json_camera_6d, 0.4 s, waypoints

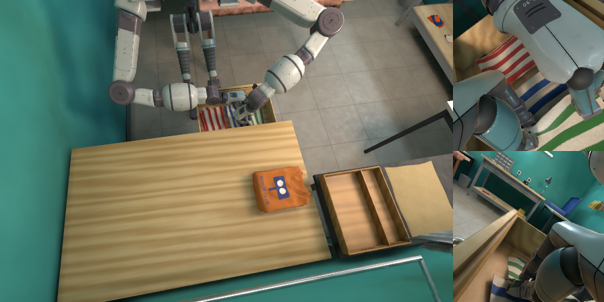R 100 -294 1285, 34 26 90, 93 -26 -28, 0, tips 21 43 154, 30 61 155, 6 61 155. L 121 -192 1247, 36 25 90, 92 -26 -29, 0, tips 21 -41 154, 29 -62 155, 5 -61 155. Base. Camera 1814, 3 -33 -94
{"right": {"position": [0.100, -0.294, 1.285], "rotation": [-0.160, -0.931, 0.328, 0.925, -0.258, -0.279], "gripper": 0.000, "thumb": [0.021, 0.043, 0.154], "index": [0.030, 0.061, 0.155], "middle": [0.006, 0.061, 0.155]}, "left": {"position": [0.121, -0.192, 1.247], "rotation": [-0.162, -0.934, 0.319, 0.920, -0.260, -0.293], "gripper": 0.000, "thumb": [0.021, -0.041, 0.154], "index": [0.029, -0.062, 0.155], "middle": [0.005, -0.061, 0.155]}, "base": [0.000, 0.000, 0.000]}

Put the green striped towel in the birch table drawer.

{"right": {"position": [0.099, -0.294, 1.285], "rotation": [-0.160, -0.931, 0.327, 0.922, -0.259, -0.287], "gripper": 0.000, "thumb": [0.023, 0.061, 0.148], "index": [0.029, 0.052, 0.151], "middle": [0.007, 0.056, 0.152]}, "left": {"position": [0.120, -0.192, 1.247], "rotation": [-0.162, -0.934, 0.319, 0.920, -0.260, -0.292], "gripper": 0.000, "thumb": [0.023, -0.058, 0.149], "index": [0.029, -0.051, 0.151], "middle": [0.006, -0.056, 0.152]}, "base": [0.000, 0.000, 0.000]}
